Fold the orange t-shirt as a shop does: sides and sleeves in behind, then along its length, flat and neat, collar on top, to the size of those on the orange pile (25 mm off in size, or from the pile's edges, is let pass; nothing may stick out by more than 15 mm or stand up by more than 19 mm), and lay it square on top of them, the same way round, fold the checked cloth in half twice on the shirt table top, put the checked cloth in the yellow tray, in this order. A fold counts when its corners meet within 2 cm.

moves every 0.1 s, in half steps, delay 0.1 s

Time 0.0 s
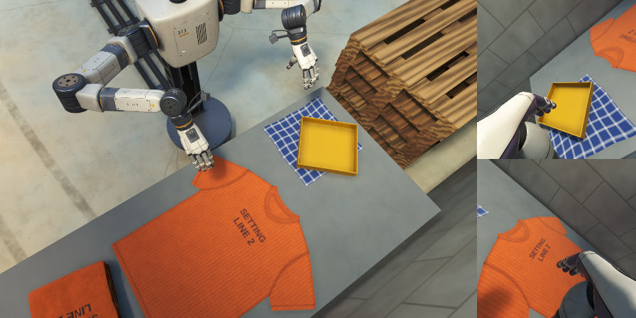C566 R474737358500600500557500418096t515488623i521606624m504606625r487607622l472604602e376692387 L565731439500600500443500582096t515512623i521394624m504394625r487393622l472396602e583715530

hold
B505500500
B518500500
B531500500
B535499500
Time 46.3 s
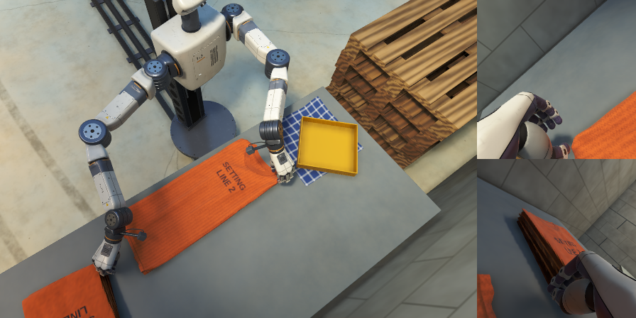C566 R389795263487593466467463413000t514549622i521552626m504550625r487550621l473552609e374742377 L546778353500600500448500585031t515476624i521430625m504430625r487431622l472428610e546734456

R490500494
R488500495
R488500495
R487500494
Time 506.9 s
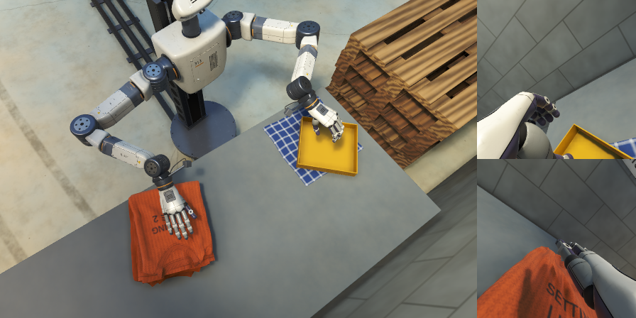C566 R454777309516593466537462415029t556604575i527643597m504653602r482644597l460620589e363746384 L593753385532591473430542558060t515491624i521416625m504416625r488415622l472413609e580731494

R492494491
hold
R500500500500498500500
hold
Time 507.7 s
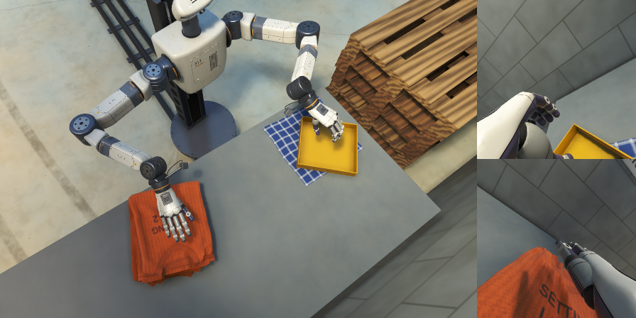C566 R453776307516593466538463415029t556604575i527643597m504653602r482644597l461620588e363746385 L593753385532591473430542558060t515491624i521416625m504416625r488415622l472413609e580731494

R520510472
R524512462497498499500
R532516451495496499500
R535522445
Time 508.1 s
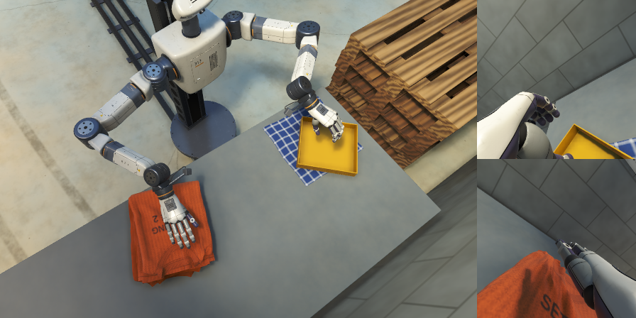C566 R457778300517592465539461417029t556604575i527643597m504653602r482644597l461620588e367747381 L593753385532591473430542558060t515491624i521416625m504416625r488415622l472413609e580731494

R535530445495498499500e541510471
R532536448e542508473
R527542451497498499500e541510476
R521544460
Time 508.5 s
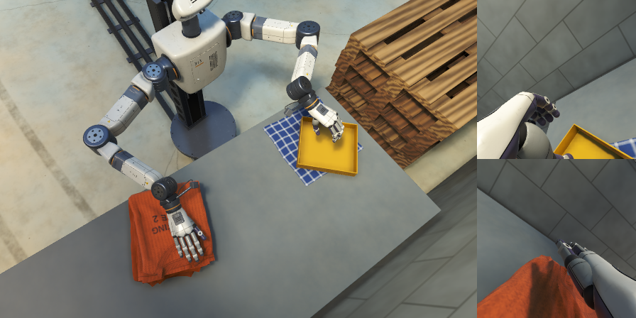C566 R464784289519591463540459418029t556604575i527643597m504653602r482644597l461620588e376749375 L593753385532591473430542558060t515491624i521416625m504416625r488415622l472413609e580731493

R511536479
R503522494
R500516500
R500516500
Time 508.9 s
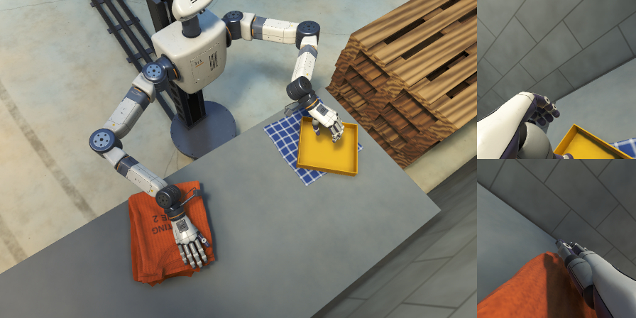C566 R467791285519591463541458419029t556604575i527643597m504653602r482644597l461620588e381751372 L593753385532591473430542558060t515491624i521416625m504416625r488415622l472413609e580731494

R500520500
R500518500
R498518501
R498514501
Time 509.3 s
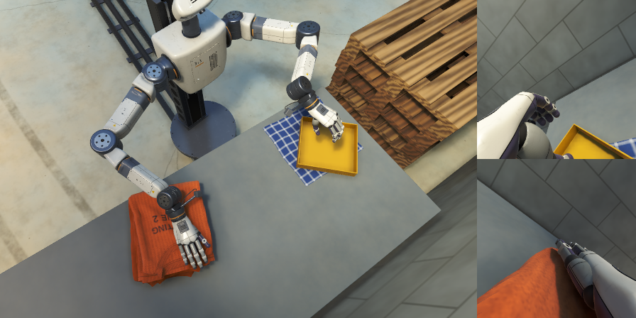C566 R467795285519591463541458419029t556604575i527643597m504653602r482644597l461620588e381752372 L593753385532591473430542558060t515491624i521416625m504416625r488415622l472413609e580731494

R500510500
hold
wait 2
R500500500
R500504500
